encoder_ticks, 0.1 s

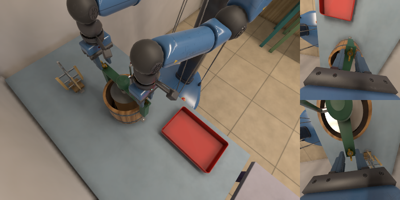R joints -11 27 78 0 -105 101, 584 -116 262, 0 0 -100, 100 0 0, 34. L joints -11 27 78 0 -105 -78, 584 115 262, 0 0 -100, 100 1 0, 34. Torso joints 822. Base. Camera 748 263 739, -33 -25 -91, -68 73 5
1920,2355,2934,2048,853,3201,34,1919,2353,2937,2049,856,1158,34,822,0,0,2048

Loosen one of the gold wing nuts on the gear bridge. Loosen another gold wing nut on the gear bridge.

1920,2356,2932,2048,854,3201,0,1919,2353,2937,2049,855,1158,0,822,0,0,2048
